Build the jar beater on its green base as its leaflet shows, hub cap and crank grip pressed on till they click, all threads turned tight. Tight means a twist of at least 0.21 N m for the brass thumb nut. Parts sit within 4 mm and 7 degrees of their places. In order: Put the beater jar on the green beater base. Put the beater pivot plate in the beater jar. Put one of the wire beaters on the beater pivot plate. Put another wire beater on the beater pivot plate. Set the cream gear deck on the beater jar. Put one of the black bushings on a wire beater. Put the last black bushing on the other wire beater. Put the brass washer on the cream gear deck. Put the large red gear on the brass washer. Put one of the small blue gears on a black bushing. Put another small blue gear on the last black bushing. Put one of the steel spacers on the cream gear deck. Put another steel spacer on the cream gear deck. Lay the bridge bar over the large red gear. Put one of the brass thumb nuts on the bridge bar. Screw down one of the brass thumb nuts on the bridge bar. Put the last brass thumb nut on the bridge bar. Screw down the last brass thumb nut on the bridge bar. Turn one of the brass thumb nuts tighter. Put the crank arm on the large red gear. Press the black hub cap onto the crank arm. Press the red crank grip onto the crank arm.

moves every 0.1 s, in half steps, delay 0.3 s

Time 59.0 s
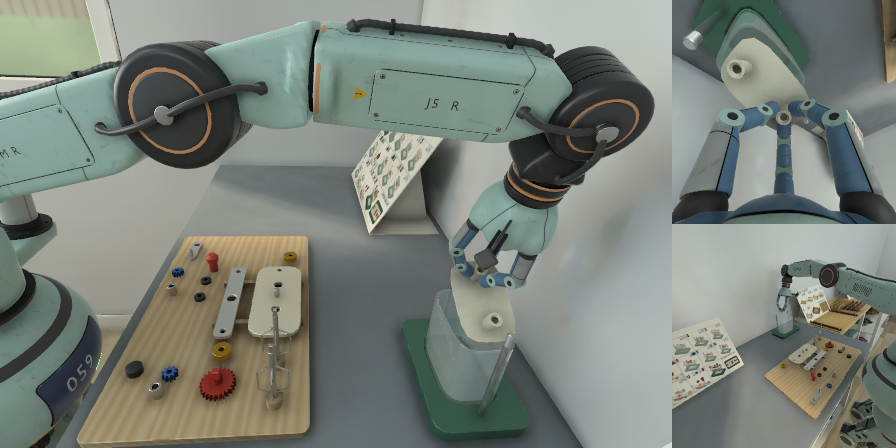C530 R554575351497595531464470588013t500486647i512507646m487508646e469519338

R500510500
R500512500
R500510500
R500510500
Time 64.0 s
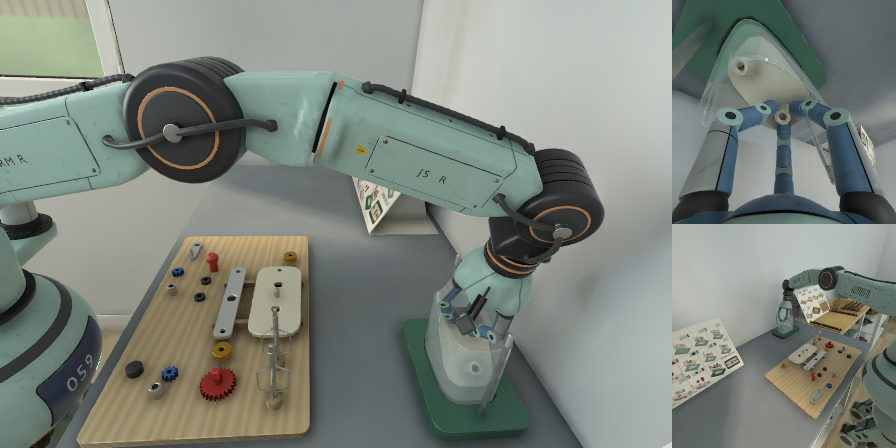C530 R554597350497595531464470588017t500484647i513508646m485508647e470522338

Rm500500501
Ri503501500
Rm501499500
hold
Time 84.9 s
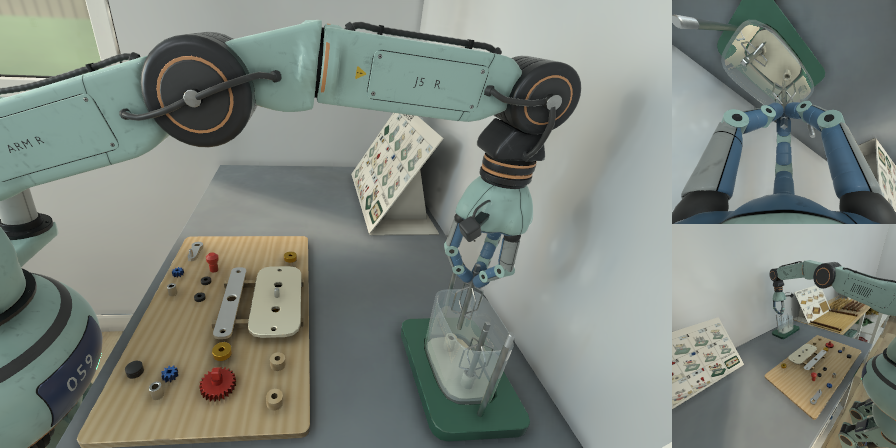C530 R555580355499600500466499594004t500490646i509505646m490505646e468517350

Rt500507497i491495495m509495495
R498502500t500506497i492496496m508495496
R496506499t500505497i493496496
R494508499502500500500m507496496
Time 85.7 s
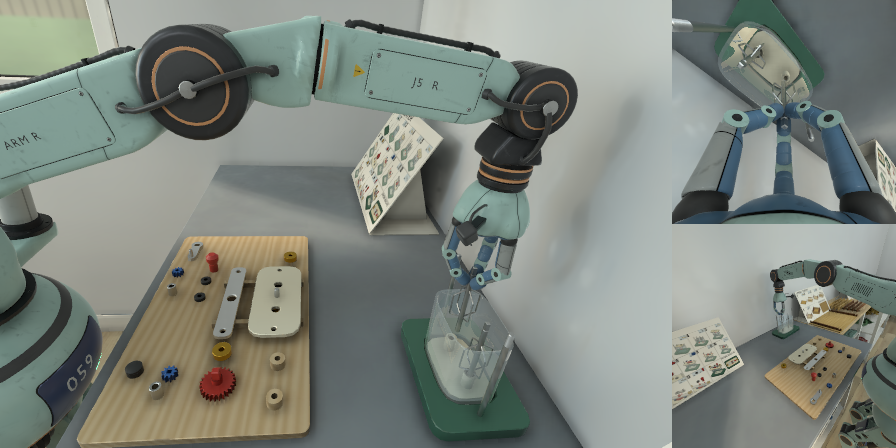C530 R554582355499600501466498594004t500491646i508505646m491505646e468516349

R494506499
R494508499
R498506500
R500506502
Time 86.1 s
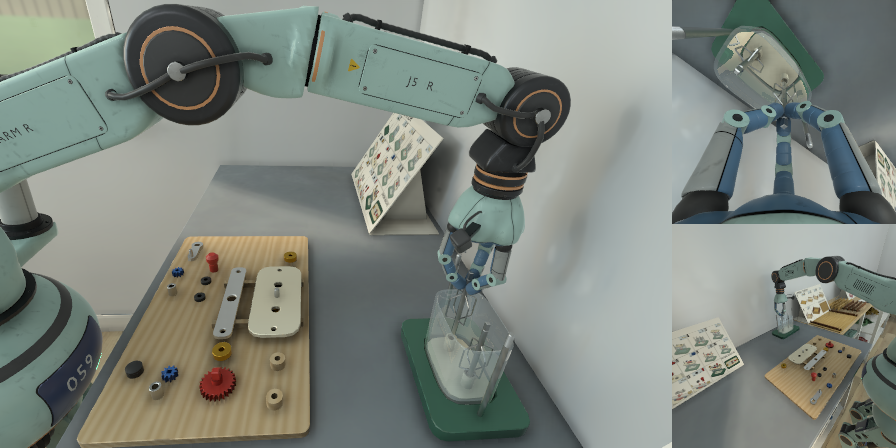C530 R552584355500600502466498594004t500491646i508505646m491505646e466512349

R500506500
R500506500i494497497
R500504500
R500506500
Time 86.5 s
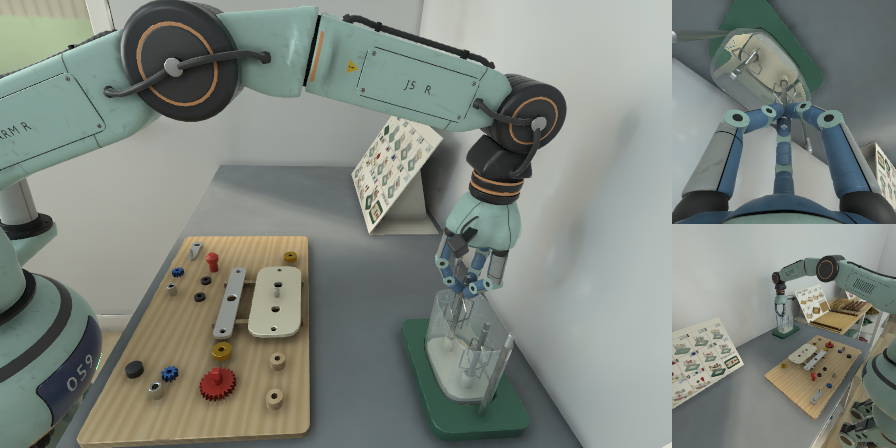C530 R552585355500600502466498594004t500491646i508505646m491505646e466511349

R502506500m506497497
R502506500
R502508500
R502512502
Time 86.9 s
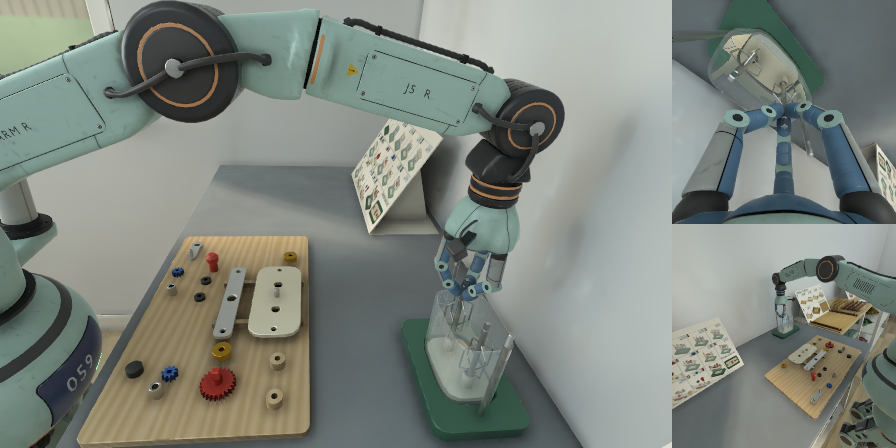C530 R552586355500600502466498594004t500491646i508505646m491505646e466511349

R502512502t500504498i495497497
R504510501
R504510501
R502510500
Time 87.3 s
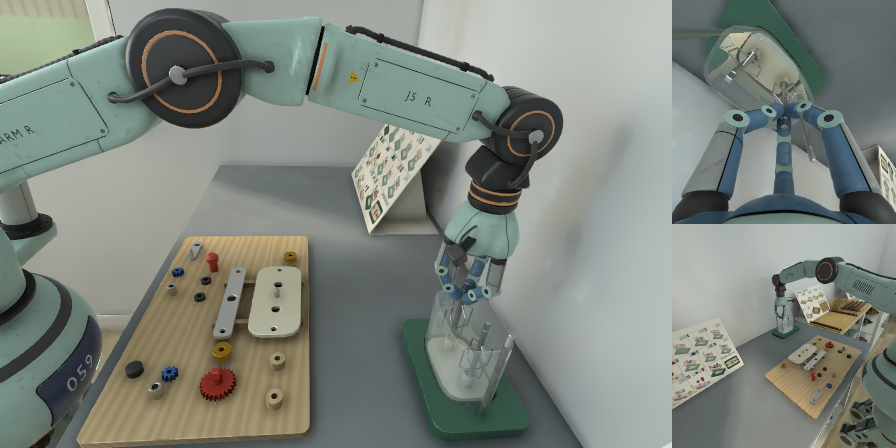C530 R552589355500600502466498594004t500491646i508505646m491505646e466513349

R500508500
R500506500
hold
hold
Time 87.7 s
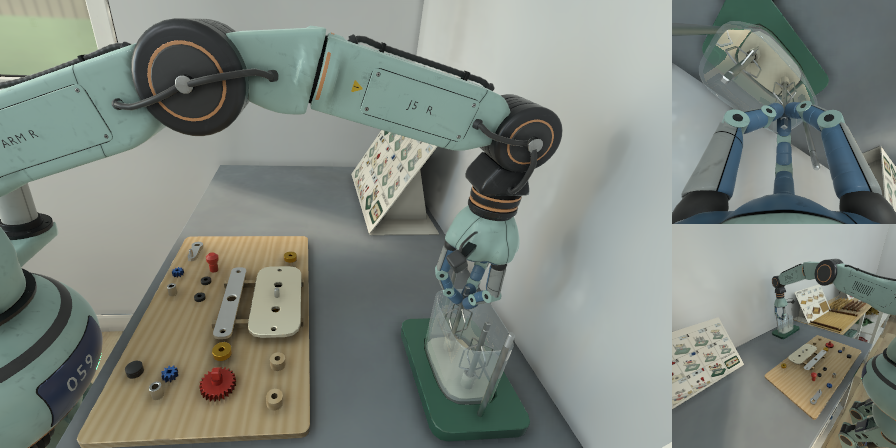C530 R553591355500600502466498594004t500491646i509505646m491505646e467514349

hold
Rt500502499i497499499m503498499
Rt500499500i501500500m499500500
Rt500497500i502501500m498501500
Rt500496500i504502500m496502500
Rt500496500
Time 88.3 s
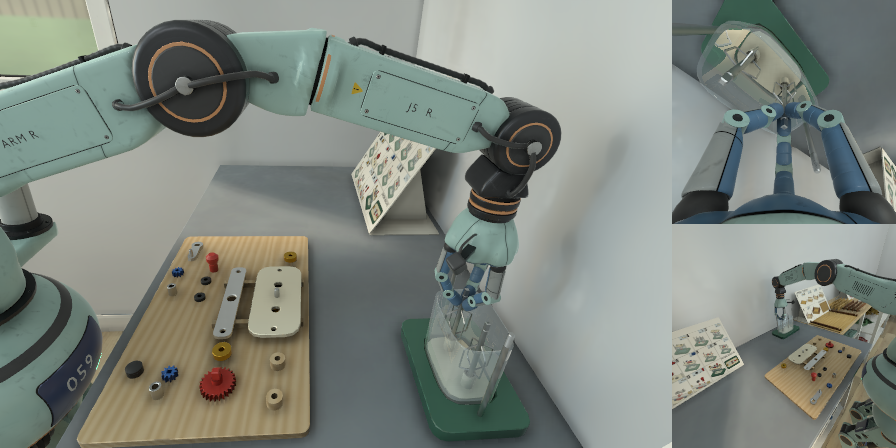C530 R553591355500600502466498594005t500491646i509505646m490506646e467515349

Rm498501500
Rt500498500i502501500m499501500
Ri501501500
Rt500497500i503502500m498502500
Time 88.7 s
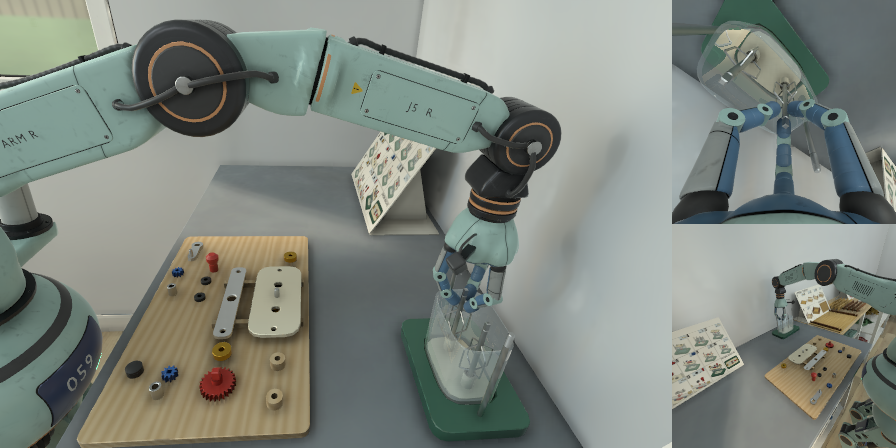C530 R553591355500600502466498594012t500486646i512507646m487507646e467515349

hold
Rm498501500
hold
hold
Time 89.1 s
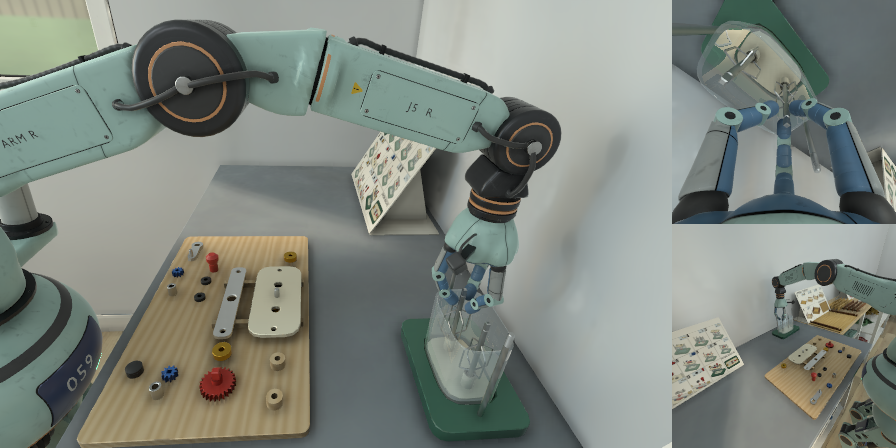C530 R553591355500600502466498594017t500484646i514508646m486508646e467515349

hold
R498472500
R496446501500502500500
R483446503500506498500
R466462506500512500500t500498500i502501500m498501500
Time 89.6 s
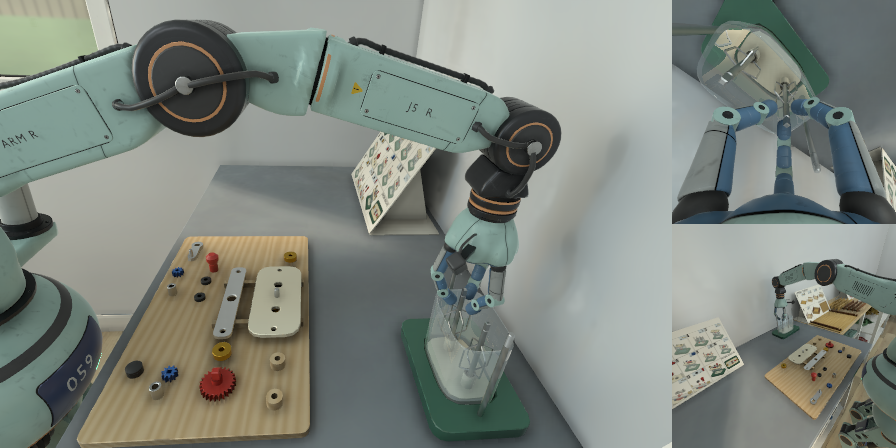C530 R553591355500600502466498594020t500482646i516509646m485509646e467515349

R440482513500518500500
R419502517500522500500t500498500
R405512518500526502500
R402520520500528502500
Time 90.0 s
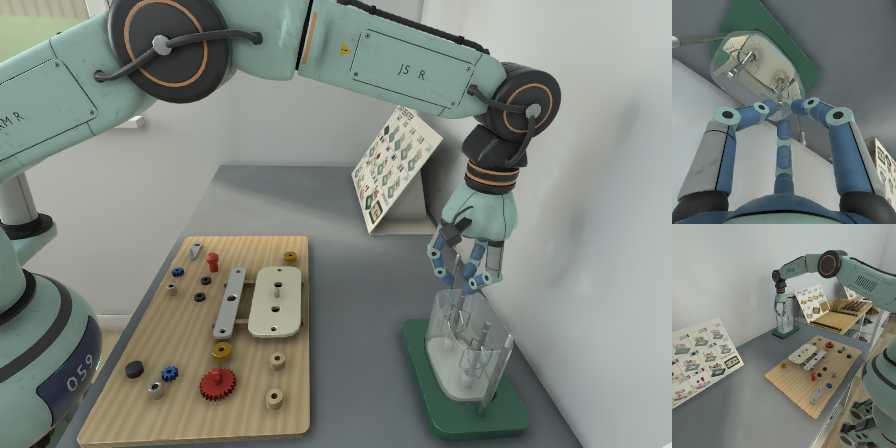C530 R549581356500600502470498595020t500482646i516509646m484509646e463505349

R402524522500528502500
R402526522500526502500
R401528526500526502500
R401528528500528502500
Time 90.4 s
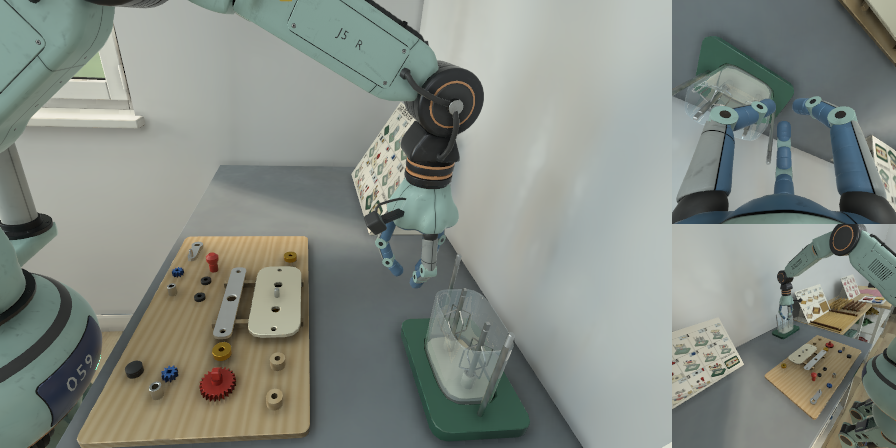C530 R530583360501600502489498599024t500480646i518510646m483510646e449486351

R405526531500526502500
R408526535500526502500
R410528542500528502500
R412528546500528502500
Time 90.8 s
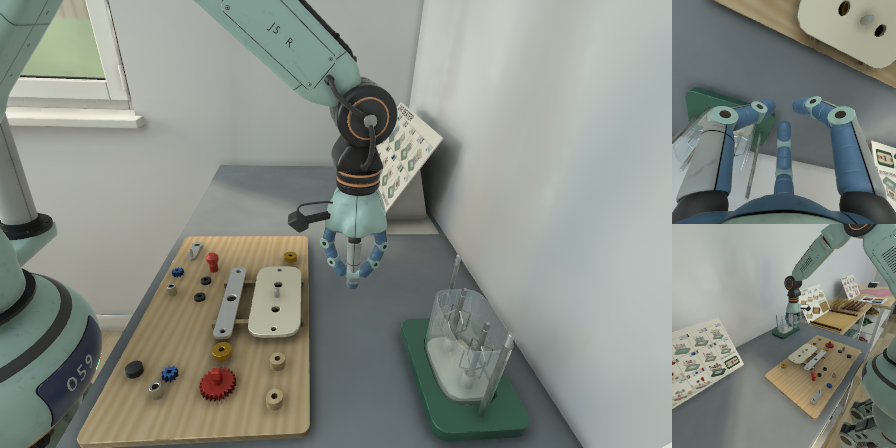C530 R508589366502600501510499599024t500480646i518510646m483510646e438475353

R420530544500524502500
R432532538502522502500
R456534526502516502500
R477534514500510502500
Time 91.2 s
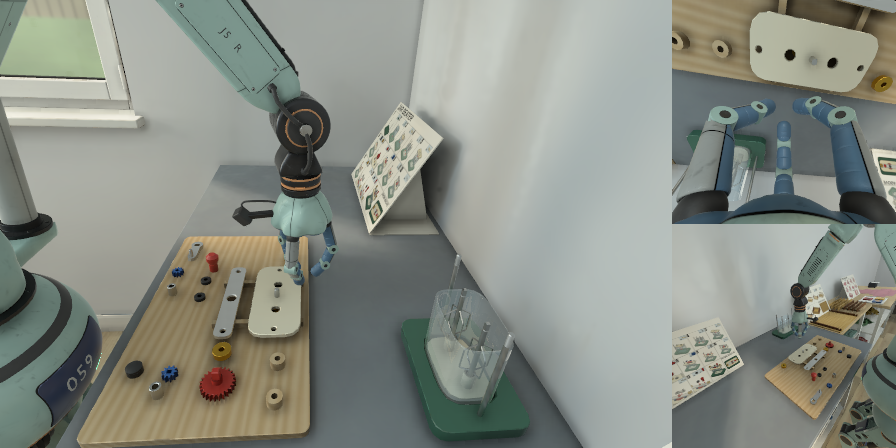C530 R488595375502600500531499595024t500480646i518510646m483510646e429469357

R491522504
hold
hold
hold
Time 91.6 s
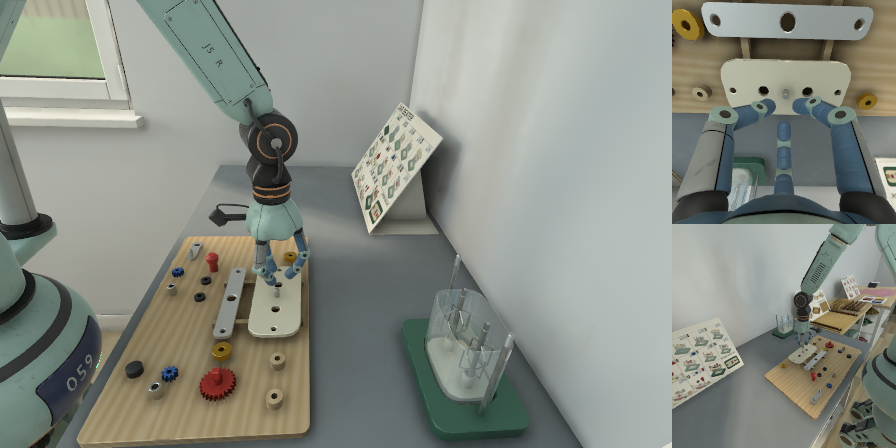C530 R477602381501600500542500591024t500480646i518510646m483510646e429470361

hold
hold
hold
R502522502502502500500
R502540502
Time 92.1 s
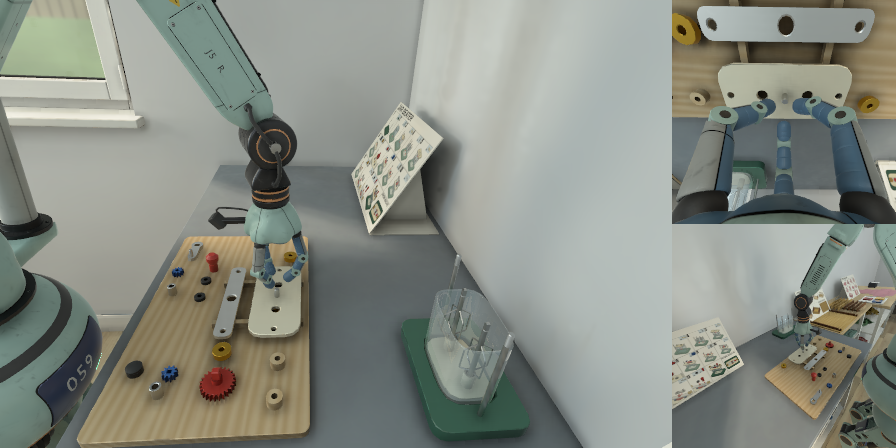C530 R477603381500600500543500590024t500480646i518510646m483510646e429470361

R502542502500502500500
R500532502
R498518500
hold
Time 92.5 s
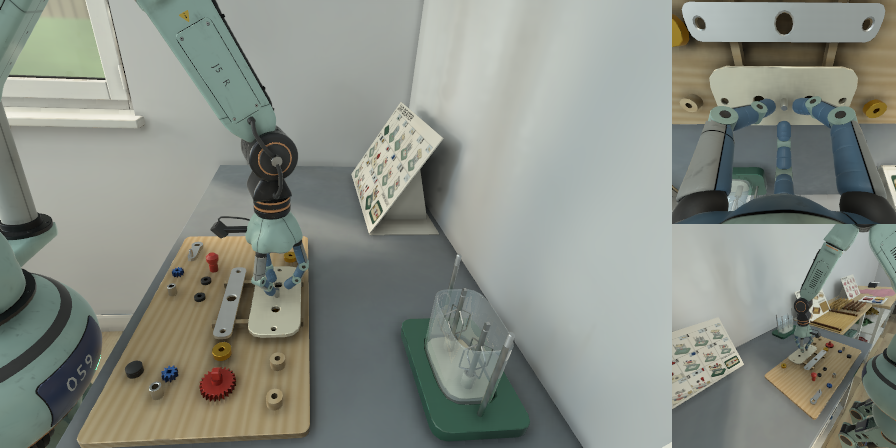C530 R477609381500600501544499590024t500480646i518510646m483510646e432473362

hold
Rt500505500i496498500m504498500
hold
Ri496498500m504498500
Rt500505500i496498500m504498500
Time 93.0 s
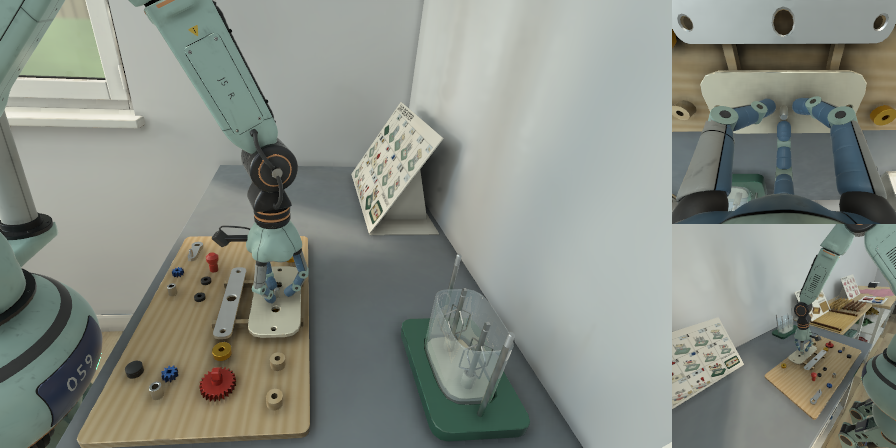C530 R477612381500600500544499590024t500480646i518510646m483510646e435475363

Rt500504500i496498500m504498500
Rt500501500i499499500m501499500
Rt500506497i491495496m508495496
Rt500511494i485492491m515491491
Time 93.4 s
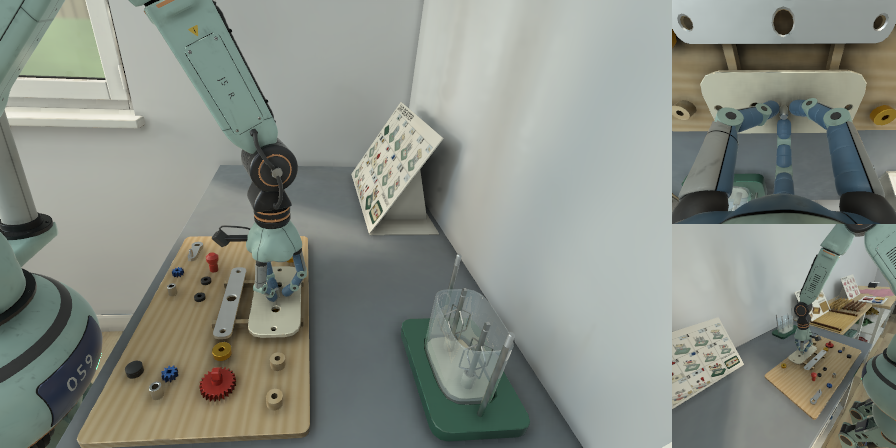C530 R477612381500600500544499590014t500486646i514508647m487508647e435475363

Rt500512494i485491491
Ri486492491
Rt500509496i489494493m510495494
Rt500508496i490494494
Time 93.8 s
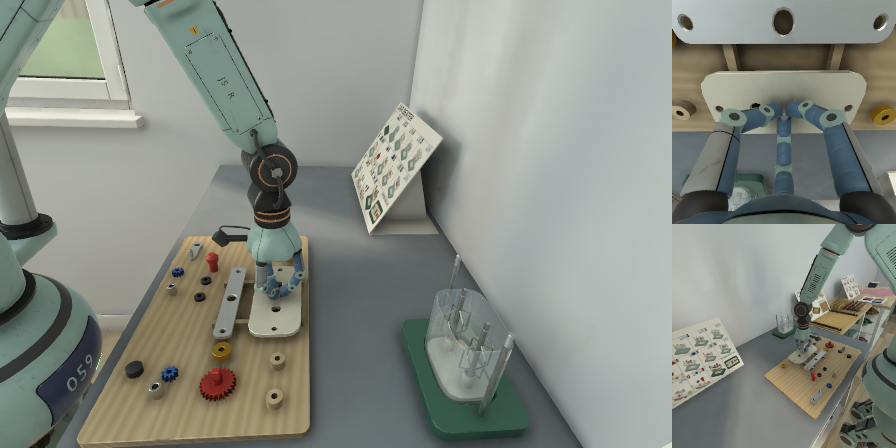C530 R477612381500600500544500590006t500489646i510506646m491505645e435475363

Rm509495495
R502496500500504500500t500507496
R509474496500520500500
R518452489500540500500i491494495
R530444481502558500500t500507497m508495496
R541450477502568502500t500509496i489493494m510494494
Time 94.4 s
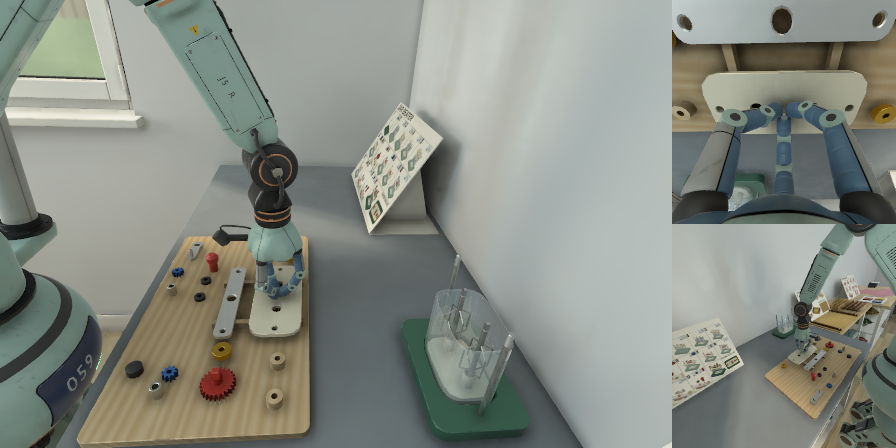C530 R478611381500600500547500588005t500489646i510505646m491505645e435475363

R550454475500572502500t500510495i487492492m512493493
R550460473500572500500t500511494i486492491m513493492
R550462473500570500500t500510495i487492492m512494493
R552462471500570500500t500509495i488493492m511494493
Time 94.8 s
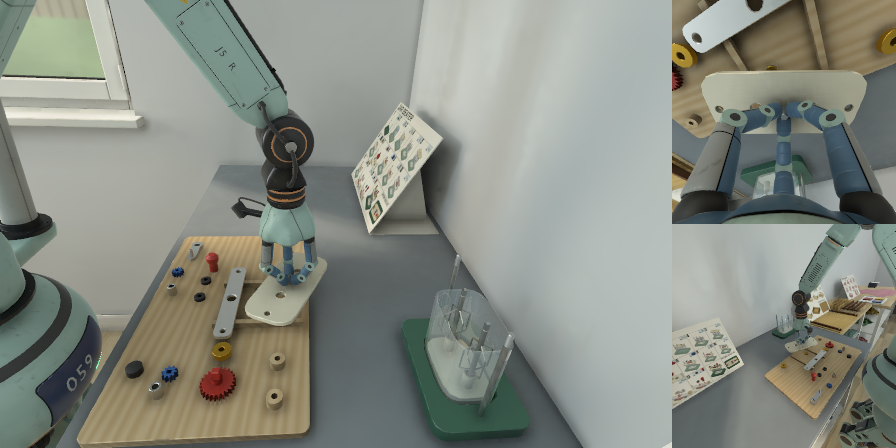C530 R485600377500600501581500559005t500489646i510505646m491505645e431471359

R552462471500572500500i489493493m510494494
R552464471500572500500t500508496
R552466471500570500500m510495494
R552466471500570500500
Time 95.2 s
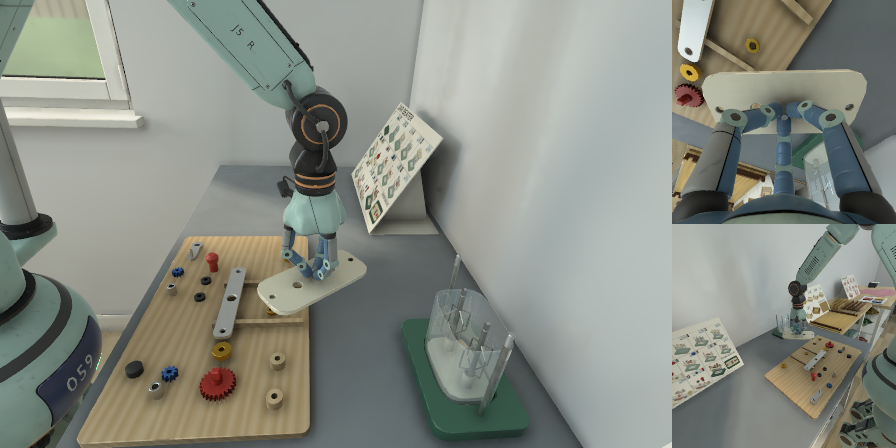C530 R497592371500600501600500508005t500490646i510505646m491505645e432471356

R554464472500572500500
R554466472500570500500
R554464472500572500500
R552466471500570500500
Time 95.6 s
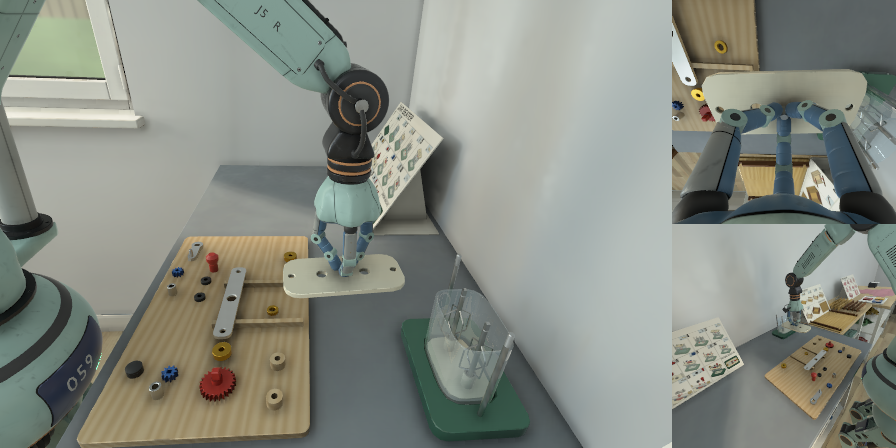C530 R508584364500600500589500455005t500489646i510505646m491505645e435473353

R553464469500572500500i490494494m509495495
R552466471500572500500
R554466472500572498500
R554468472498570500500
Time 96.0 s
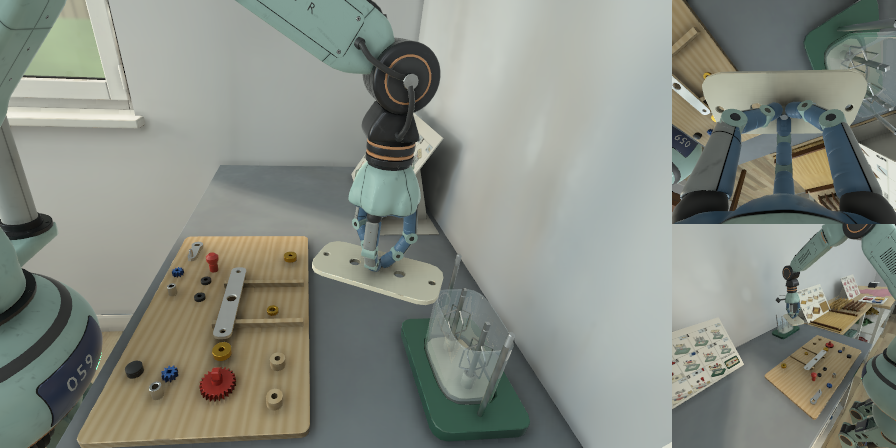C530 R520576358500600500552501415005t500489646i510505646m491505645e440477350

R555468470500570500500
R554472472500570500500
R548480475500562500500
R539488479500550500500
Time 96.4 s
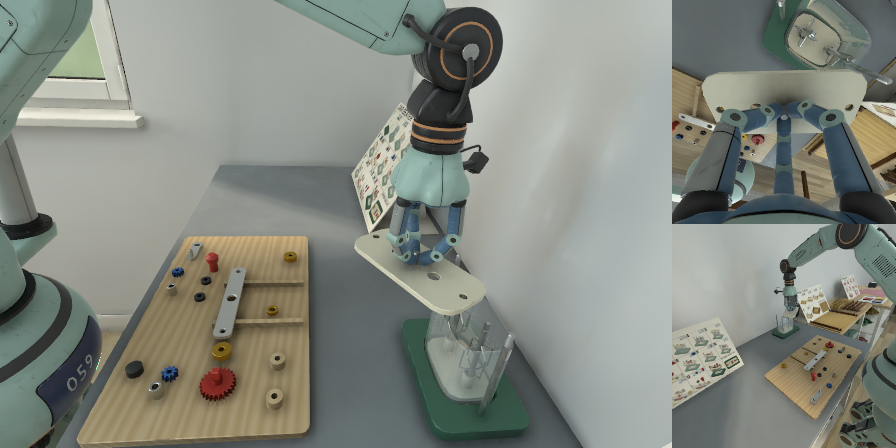C530 R532569351499600500500500400005t500489646i510505646m491505645e447483348

R520496490498528500500
hold
R500498500500500498500
hold
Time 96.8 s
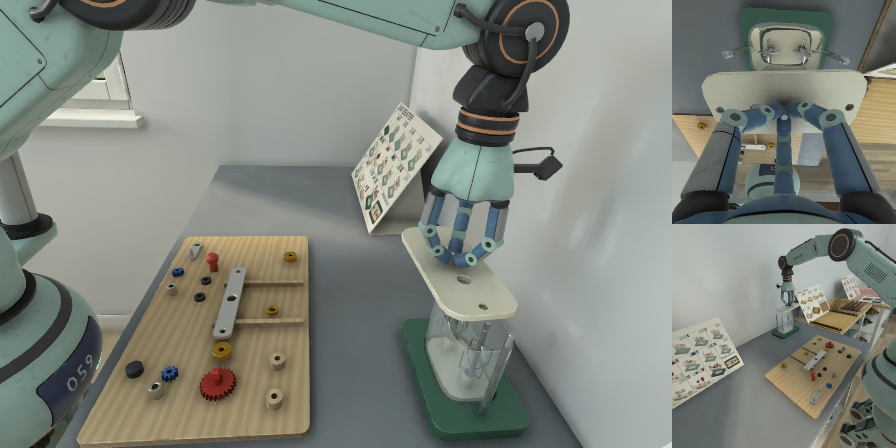C530 R542565346499600500458500409005t500489646i510505646m491505645e455492345

hold
hold
hold
R522506502500502500500
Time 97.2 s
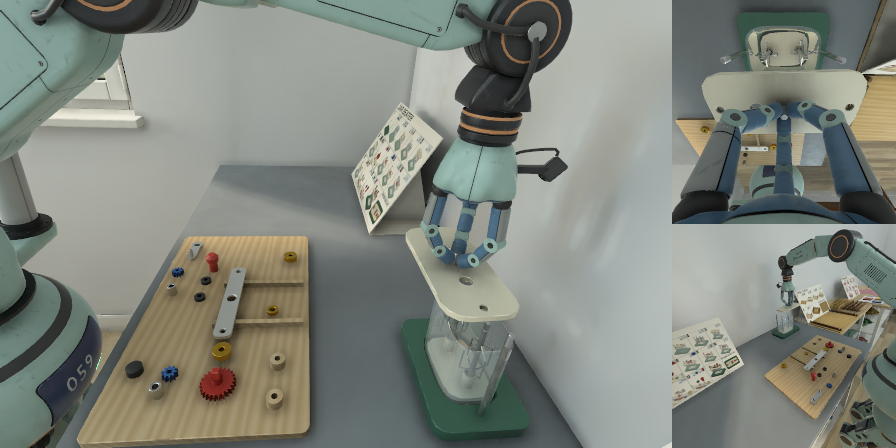C530 R542565346500600500457500410005t500489646i510505646m491505645e455493345

R542516504500504502500
R550524506500504502500
R546524507
R532524504500502500500
R516522501
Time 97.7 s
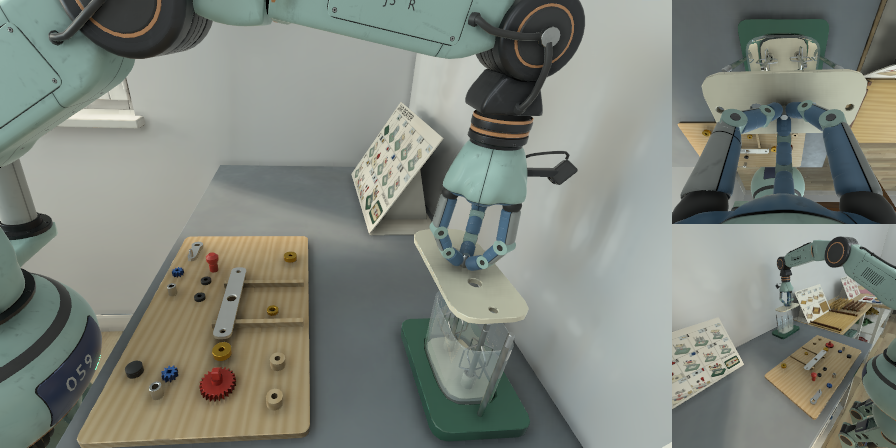C530 R546567346499600500456500410005t500489646i510505646m491505645e460500345

R506514501
hold
hold
hold
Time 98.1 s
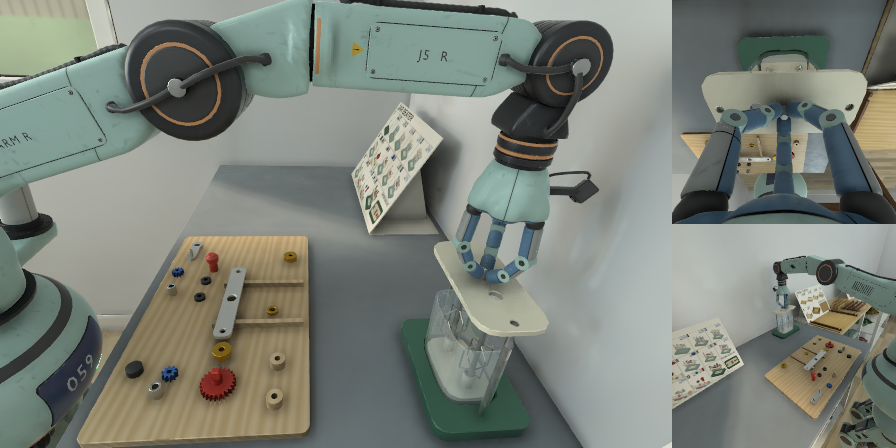C530 R554572347498600500454499411005t500489646i510505646m491505645e468515346

hold
R500500500
R500502500
R500506500
R500506500
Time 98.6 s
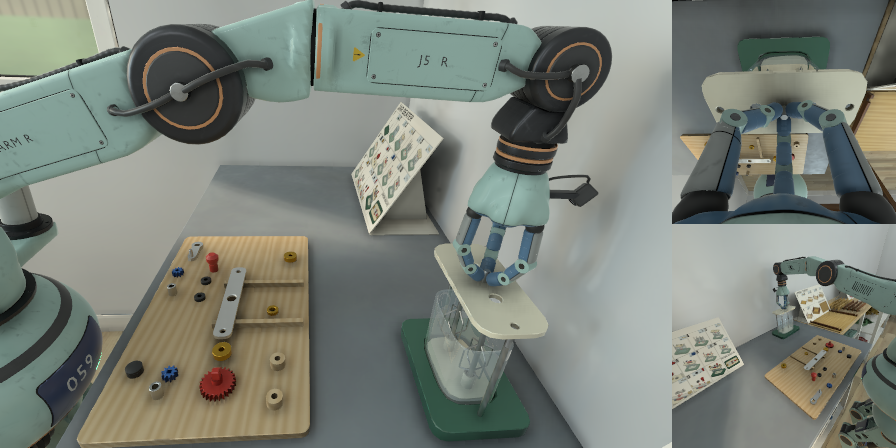C530 R554573347499600500454499411005t500489646i510505646m491505645e468515346

R500506500
R500508500
R500508500
R500508500
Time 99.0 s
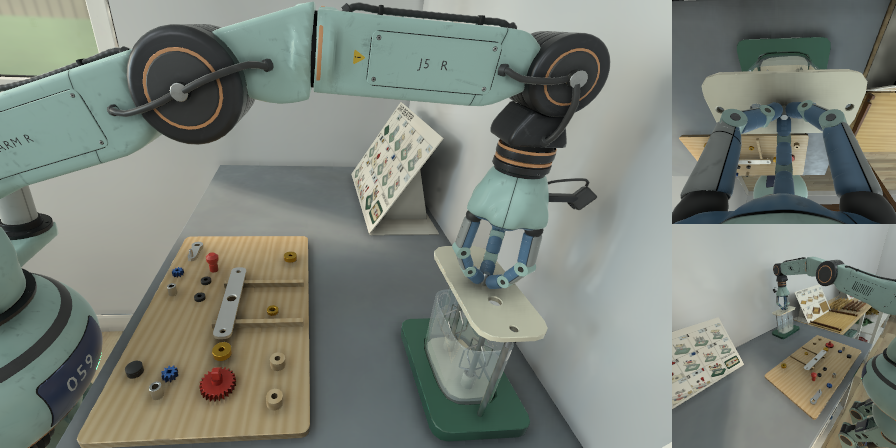C530 R554574347499600500454499411005t500489646i510505646m491505645e468516346

R500510500
R500510500
R500510500
R500510500i491493494
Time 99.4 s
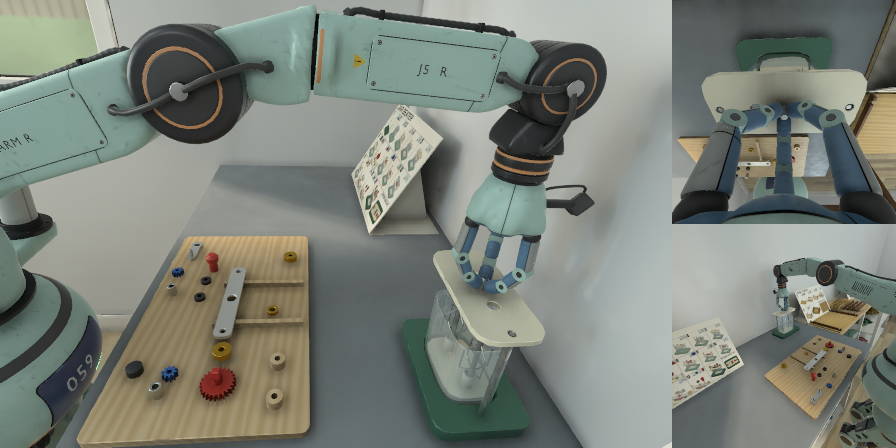C530 R554576347499600500454499411005t500489646i510505646m491505645e468515346

R500510500
R500510500
R500510500
R500510500
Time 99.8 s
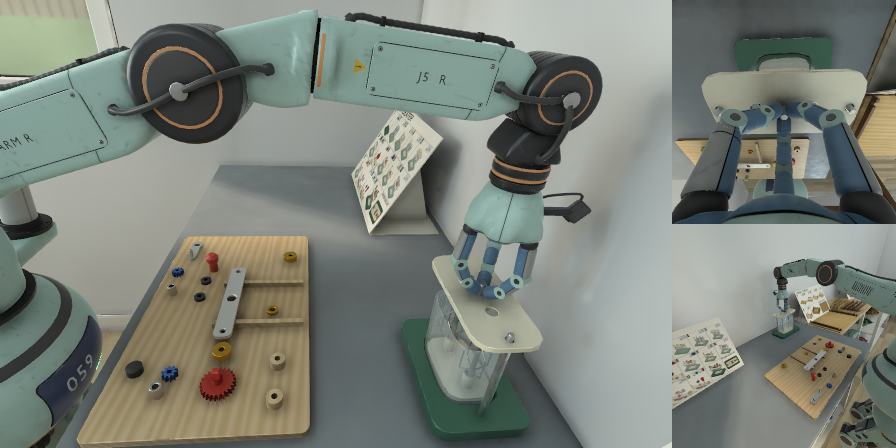C530 R554579347499600500454499411005t500489646i510505646m491505645e468515346

R500510500
R500510500
R500508500
R498508500
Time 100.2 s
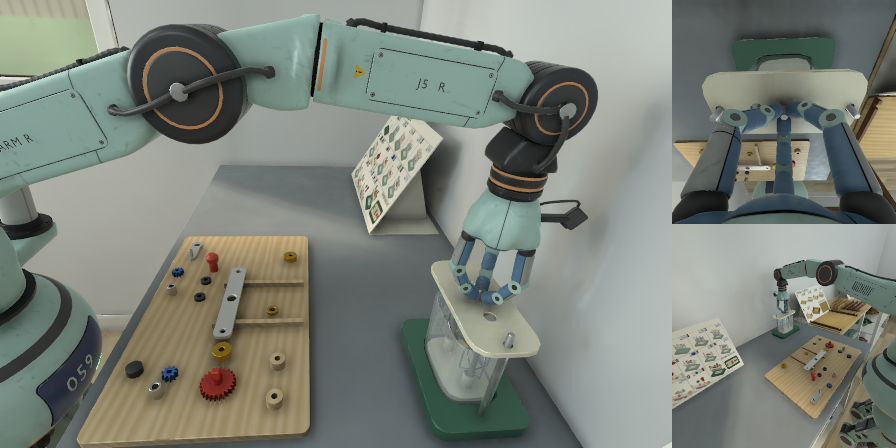C530 R554581347499600500454499411005t500489646i510505646m491505645e468515346

R498510500
R500510500
R500510500
R500510500
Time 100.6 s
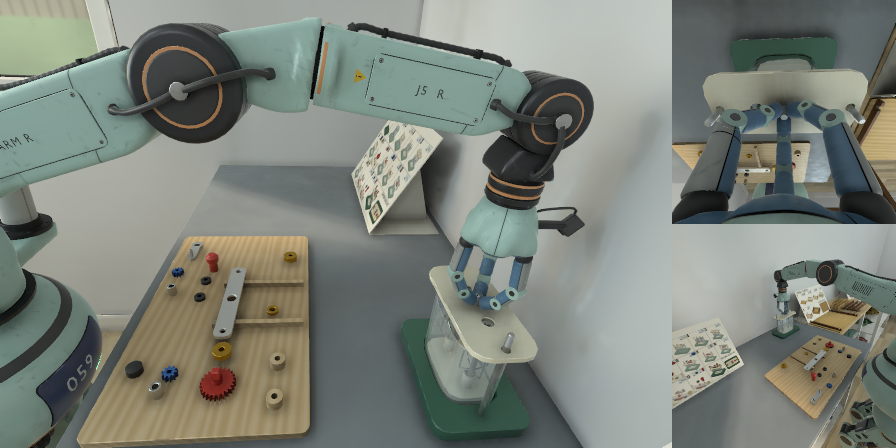C530 R554583347499600500454499411005t500489646i510505646m491505645e468515346

R500510500
R500510500
R500508500
R500508500
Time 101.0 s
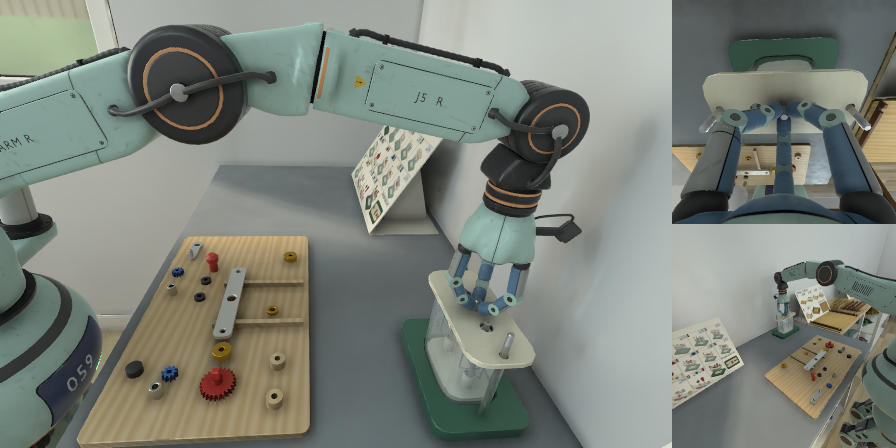C530 R554586347499600500454499411005t500489646i510505646m491505645e468516346

hold
hold
R500502500t500506497i493495496m507496496
Rt500502499i497498499m502498499
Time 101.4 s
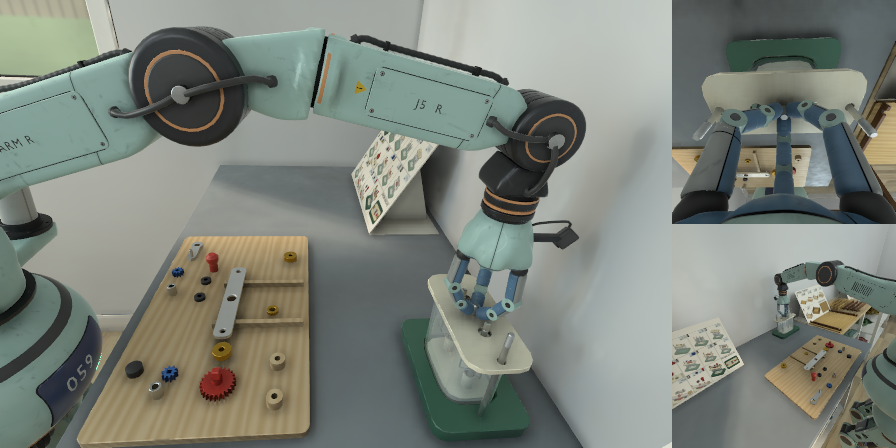C530 R554588347499600500454499411005t500489646i510505646m491505645e468516346

Rt500499500i501501500m499501500
Rt500497500i503502500m497502500
Rt500495500i504502500m496503500
Rt500496500
Rt500497500i502501500m497502500
Rt500498500i501501500m497501500
Rt500497500i503502500m496502500
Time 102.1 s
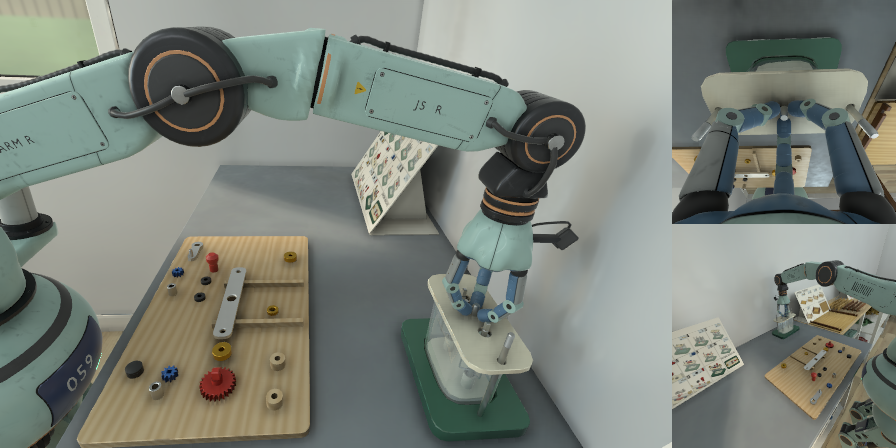C530 R554588347499600500454499411013t500485646i513507646m488507646e468516346

Rm497502501
Rt500497501
Ri501501501m499501501
hold
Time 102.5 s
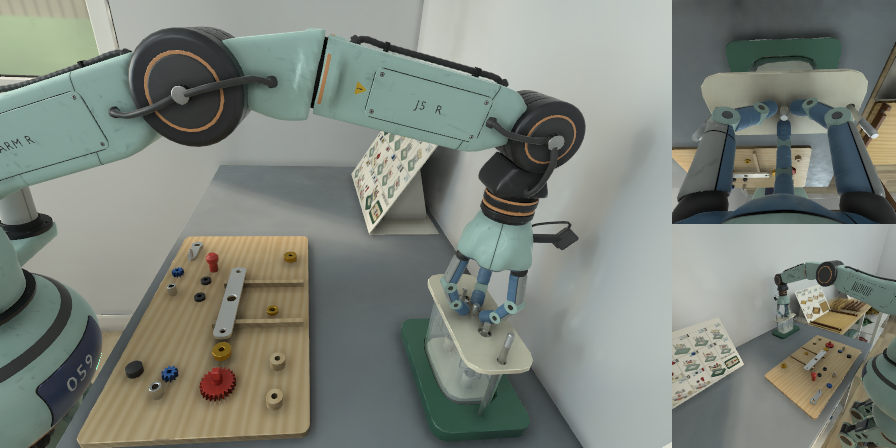C530 R554588347499600500454499411019t500482646i515508646m485509646e468516346

Rm499500500
hold
R500494500i500501500
R500466500
R500438500
R498430500
R498436500
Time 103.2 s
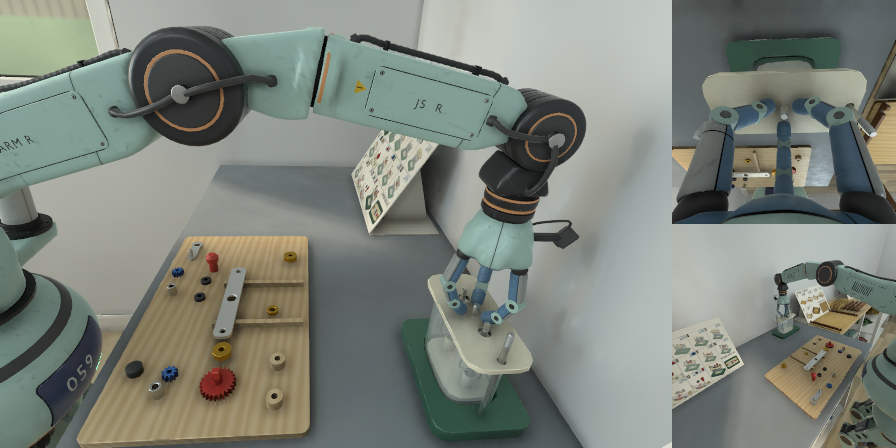C530 R554587347499600500454499411024t500480647i517510647m483510646e468516346

R500462500
R500490500
hold
hold
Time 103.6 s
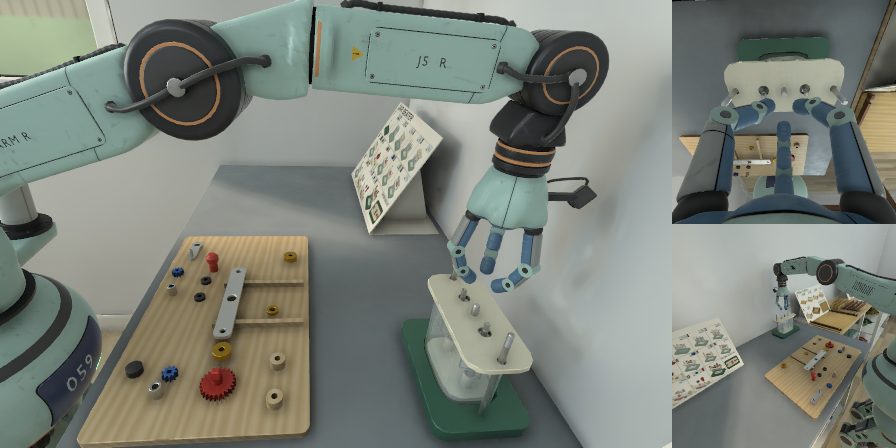C530 R554572347499600500454500411024t500480647i517510647m483510646e467515346

Ri501500500
R500500500t500491503i508504503m492505503
Rt500472506i525514506m475515506
Rt500450503i542524503m458525503
Rt500451498i546526497m455526498
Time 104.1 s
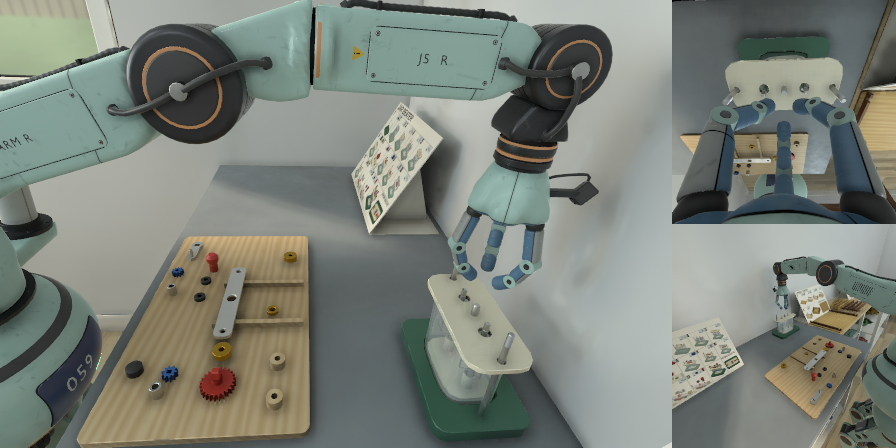C530 R554572347499600500454499411025t500480647i517510647m483510646e468515346

Rt500466494m467519494
Rt500481494i518510494
hold
hold
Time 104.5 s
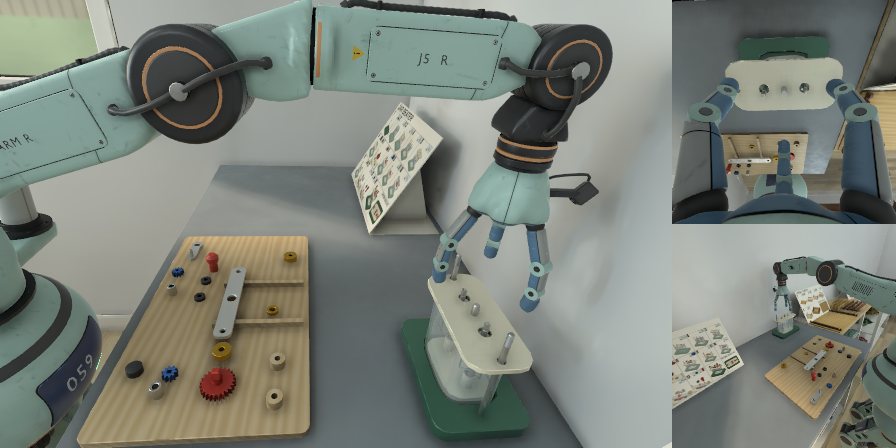C530 R554572347499600500454499411123t500429651i560534651m440535651e468515346

Rt500499500
R498498502t500507501i495497500m505497500
R485490505t500515500i489494500m511494500
R468486510500498500500t500513500i489494500m510494500
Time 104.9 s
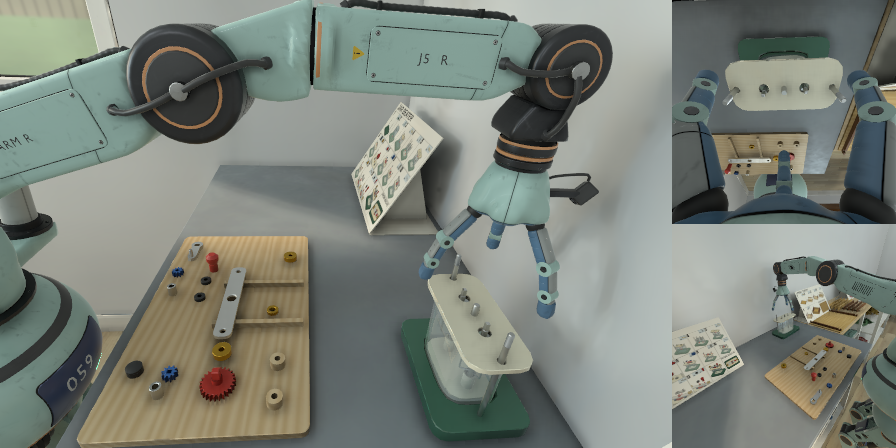C530 R554572347499600500454499411142t500416646i571541646m429541647e468515346

R446492516t500509500i490495500m509494500
R431506519500498500500t500506500i490494500m510494500
R422516522t500505500i490494500m510494500
R418522523500498500500t500506500i490494500m510495500
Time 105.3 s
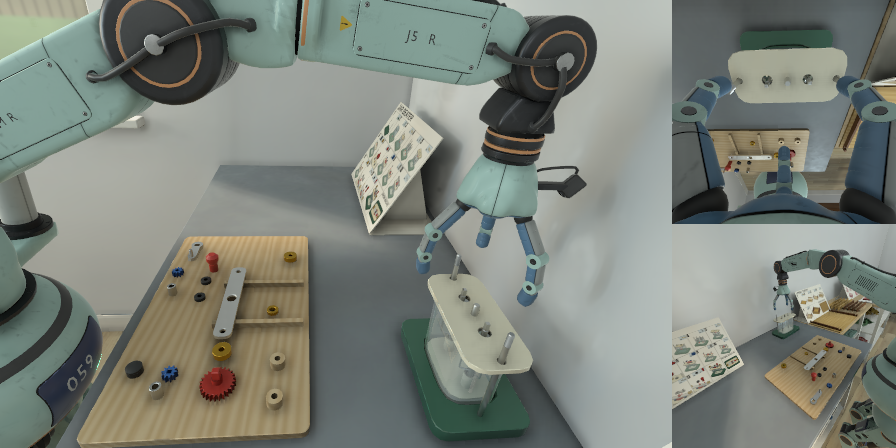C530 R549571349499600500455499411123t500430647i560535647m440535647e464507346

R420526525t500507500i490494500m510494500
R422528524t500508500i490494500m510494500
R420530523500498502500t500508500i490494499m510494500
R420528523t500508500i490494495m510494495
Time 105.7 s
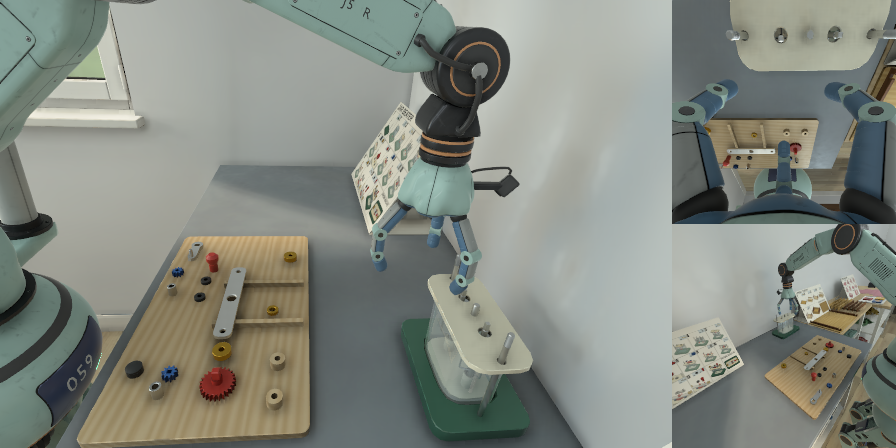C530 R532574354500600500456500410102t500437647i549528647m451529647e450487348

R420528523502498500500t500509500i490494491m510494491
R422528524502498500500t500509500i488494487m511494487
R422530524500498502500t500510497i490494490m510494490
R422530524500498502500t500512492i490495494m510495494
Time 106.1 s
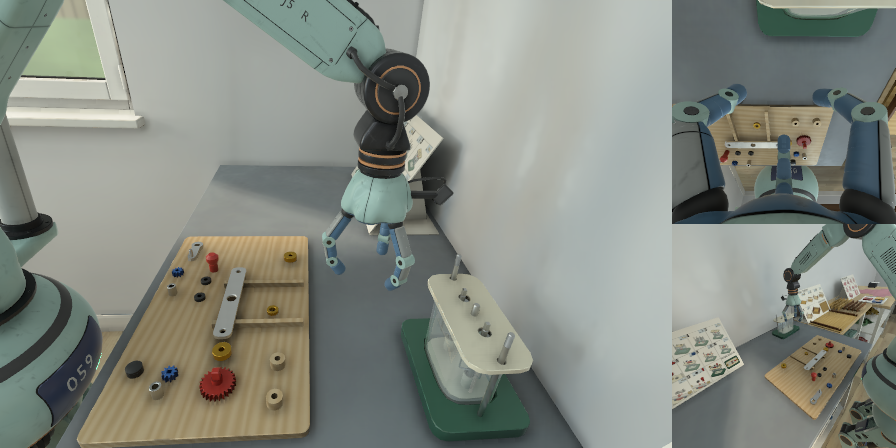C530 R514581359500600500457499410076t500447647i537521644m463521645e440476351

R422530526500498500500t500512488i497498498m508496497
R422530524500496500500t500512488i495497499m505497499
R422530524t500510493i497498500
R422528524t500508497
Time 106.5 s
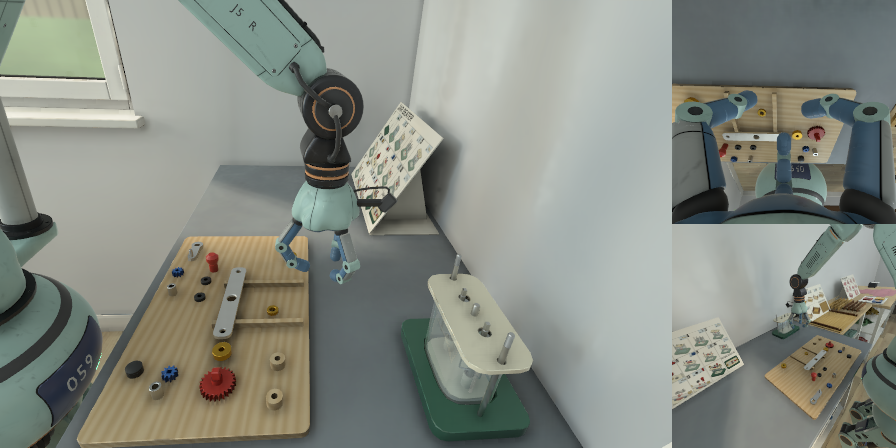C530 R497587365500600500459500409048t500461642i524514633m475514633e431470352

R422528524502498502500t500506499
R422530524t500496503i497498499m503498499
R422530524500498500500t500501500i489494494m511494494
R422528524500498500500t500503499i501500500m500500501
